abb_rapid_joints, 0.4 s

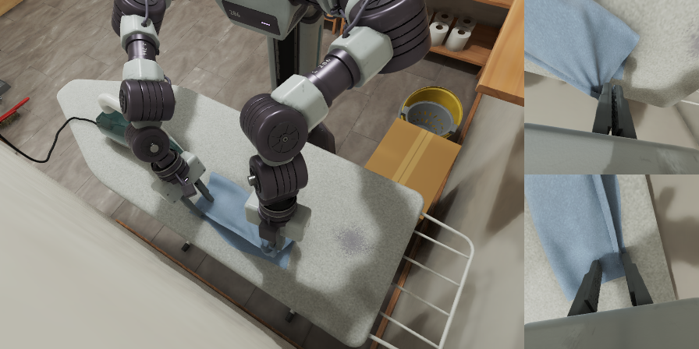R joints 101 -17 -119 40 -50 37 -103, 624 173 885, 6 38 -92, 100 -8 3, 34. L joints -60 141 51 76 -68 15 132, 627 383 939, 23 8 -97, -13 99 5, 4. Torso joints 633. Camera 755 497 1567, -35 -32 -88, -53 84 -9
T_ROB_R: MoveAbsJ [101.3,-17.0,-119.2,40.2,-50.1,37.5,-102.7], vmax, fine, tool0;
T_ROB_R: g_MoveTo 33.7;
T_ROB_L: MoveAbsJ [-60.2,140.9,50.9,76.0,-67.7,15.4,132.3], vmax, fine, tool0;
T_ROB_L: g_MoveTo 4.0;
Set_torso [632.7];

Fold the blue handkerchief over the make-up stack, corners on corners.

T_ROB_R: MoveAbsJ [100.9,-18.0,-120.7,38.2,-50.1,39.3,-103.0], vmax, fine, tool0;
T_ROB_R: g_MoveTo 34.5;
T_ROB_L: MoveAbsJ [-61.1,140.9,52.3,75.4,-68.7,14.7,144.4], vmax, fine, tool0;
T_ROB_L: g_MoveTo 5.5;
